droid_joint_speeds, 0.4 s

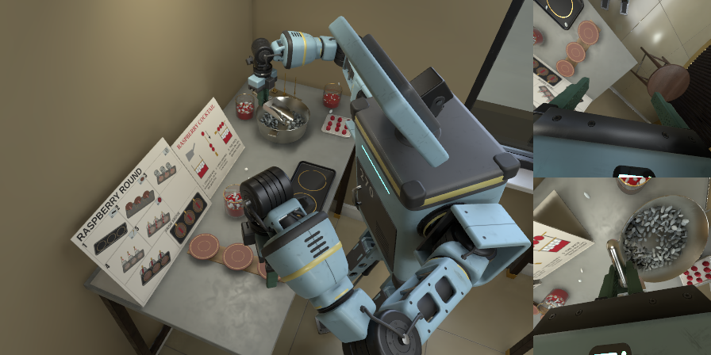R joints 104 105 -89 104 -88 94 53, 269 -608 1048, -1 2 -100, -81 -59 -1, 15. L joints 115 35 -69 95 104 -116 65, 440 180 1249, 0 0 -100, 1 100 0, 110. Torso joints 499. Base. Camera 542 608 1970, -16 -66 -74, -98 22 1

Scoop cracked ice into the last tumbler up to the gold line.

[-0.12, -0.25, -0.09, -0.18, 0.50, 0.01, 0.49, 1.00, 0.00, 0.00, 0.00, 0.00, 0.00, 0.00, 0.00, 0.00, 0.000, 0.000, 0.000, 0.000]
